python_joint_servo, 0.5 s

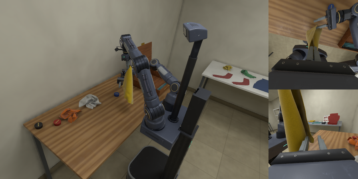R joints 14 72 36 67 27 85 -115, 478 47 223, -54 84 -3, 84 54 0, 31. L joints -28 29 7 62 -13 107 -134, 426 50 432, -18 -3 -98, 19 -98 0, 2. Torso joints 593. Base. Camera -261 1013 1006, 44 -71 -55, -80 -59 11
right.servo_j([0.252, 1.257, 0.625, 1.167, 0.476, 1.480, -2.010])
right.gripper.move(0.031)
left.servo_j([-0.496, 0.515, 0.130, 1.080, -0.223, 1.874, -2.335])
left.gripper.move(0.002)
torso.move(0.593)
base.move(0.000, 0.000, 0.000)

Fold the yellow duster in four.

left.servo_j([-0.496, 0.517, 0.131, 1.076, -0.223, 1.876, -2.336])
left.gripper.move(0.000)
